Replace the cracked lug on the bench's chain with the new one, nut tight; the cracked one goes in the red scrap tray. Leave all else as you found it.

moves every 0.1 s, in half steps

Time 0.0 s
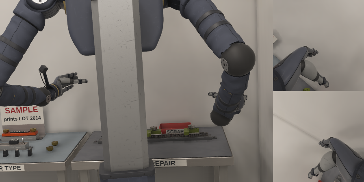C510 R580584679476487596597503525096t515488623i521606624m504606625r487607622l472604602e570540570 L436565715589494546546511412096t515512623i521394624m504394625r487393622l472396602e380553601

hold
Rm500498500
Ri498500500m500481499r500489501l500498501
Ri496500500m500456485r500458494l502476507
Ri495500500m502444462r502436467l506446496
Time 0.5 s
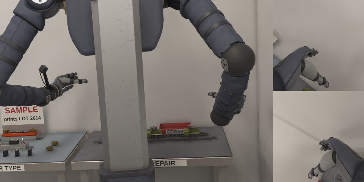C510 R580584679476487596597503525087t515488623i518605624m504574618r487580621l473591608e570540570 L436565715589494546546511412096t515512623i521394624m504394625r487393622l472396602e380553601

Ri496500500m502457456r503447447l507438468
Rm502481467r502475452l504460454
Rm501495486
Rm500499493l501500485
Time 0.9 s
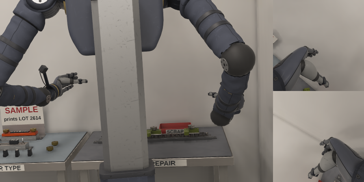C510 R580584679476487596597503525072t515488623i515605624m506544579r490540569l478539566e570540570 L436565715589494546546511412096t515512623i521394624m504394625r487393622l472396602e380553601

Rt500501500i500497501m500500495r500500498l501500494
R497500503499498496500t500509501i500486501l501500496
R489502505498496492500t500512501i500484501
R478506512496492484500t500515501i500487500
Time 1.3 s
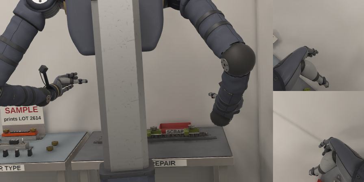C510 R579584680474489596596500526058t515495624i515593625m506544574r490540567l479539560e570540570 L436565715589494546546511412096t515512623i521394624m504394625r487393622l472396602e380553601

R469508516494490477500t500513500i500488500
R462508520493488471500t500513500i500488500
R456508523492486469500t500513500i500494500
R454508524492484467500t500505500i500495500
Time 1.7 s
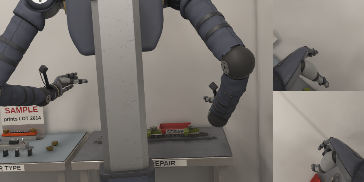C510 R569586685463502593591480537034t515513624i515580625m506544574r490540567l479539560e570542572 L436565715589494546546511412096t515512623i521394624m504394625r487393622l472396602e380553601

R454510524492484467500t500503500
R456510523492484467500t500498500i499500500
R456508523492484467500t500510499i500490499m500500499r500501498l500500499
R454508524492486467500t500503500i500499500m500500501r500500499l501500500
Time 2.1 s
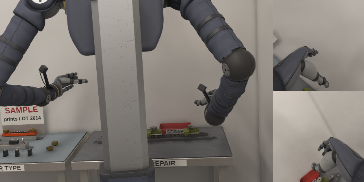C510 R558589690454518587578461549027t515517624i515574625m506544573r490540566l479539559e571544575 L437565715589494546546511412096t515512623i521394624m504394625r487393622l472396602e380553601

R452508522492486467500t500510499i501490499m500500499r500500499l500500499
R452508522492484467500t500498500i500504500m500500501r500500501l500500501
R454510524492484467500
R454508524492484467500i499506501
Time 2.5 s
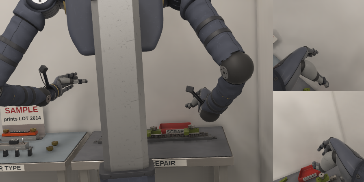C510 R549592694452534581562448558026t515519624i515575625m506544574r490540566l478539560e571547578 L436565715589494546546511412096t515512623i521394624m504394625r487393622l472396602e380553601

R452508524492484467500
R452508524492486467500
R452508524492486467500
R452508522492484467500
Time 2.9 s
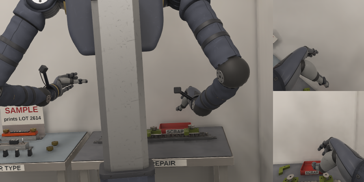C510 R537595700455553572537438569029t515517624i515578626m506544574r490540566l478539560e568550580 L436565715589494546546511412096t515512623i521394624m504394625r487393622l472396602e380553601

R452508522492484469500
R452510524492486469500
R452510524492486467500
R452508524492484467500
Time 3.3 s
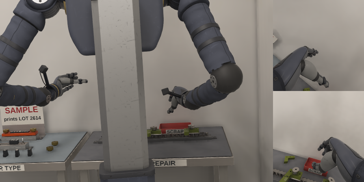C510 R528597704461566565516436575029t515517624i515578626m506544574r490540566l478539560e564554584 L437565715589494546546511412096t515512623i521394624m504394625r487393622l472396602e380553601

R450508525490484467500
R450508525490486467500
R452510522492486467500
R452508522492486469500
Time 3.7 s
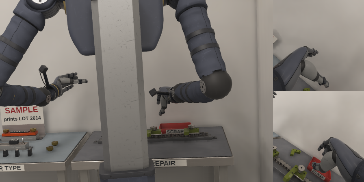C510 R516600710474580555488441580029t515517624i515578626m506544574r490540566l478539560e557559589 L436565715589494546546511412096t515512623i521394624m504394625r487393622l472396602e380553601

R456508521493486473500
R465506517494488477500
R476506510496492484500
R487502505498496492500
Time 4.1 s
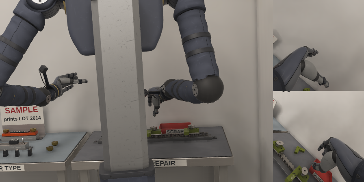C510 R509602713483585550473447581029t515517624i515578626m506544574r490540566l478539560e552563595 L436565716589494546546511412096t515512623i521394624m504394625r487393622l472396602e380553601

hold
hold
hold
R500504500494502499500t500503501i500496500
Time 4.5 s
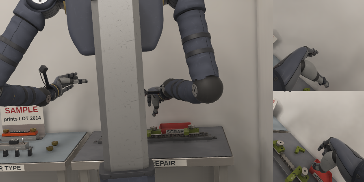C510 R509602713483585549473448581029t515517624i515578626m506544574r490540566l478539560e551563596 L436565715589494546546511412096t515512623i521394624m504394625r487393622l472396602e380553601

R500508500489506499500t500509499i501490498m500500499r500500499l501500499
R498512500483510496500t500503500i500496499m500499500r500500499
R498516500474514494500t500511498i501489498m500500499e446508507
R500518500470516495500t500498501i500503501m500500501r500500501e457508517
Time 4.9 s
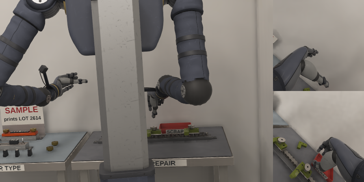C510 R509605712490593536479463590016t515525623i516568624m506543574r490540565l479539559e543565596 L436565715589494546546511412096t515512623i521394624m504394625r487393622l472396602e380553601

R500520500470518495500r500500501e472510528
R500522502468518494500i499505501m500500501e484512535
R500522502468516494500t500497500e492514543
R500520502470516495500e497512546
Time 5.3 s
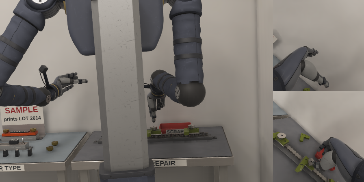C510 R510610712497599514490486599023t515521625i515573625m506543575r490540566l479539559e539567604 L437565715589494546546511412096t515512623i521394624m504394625r487393622l472396602e380553601

R502518501474514494500e500510543
R500514500481510497500e502508534
R500510498487508497500e504504524
hold
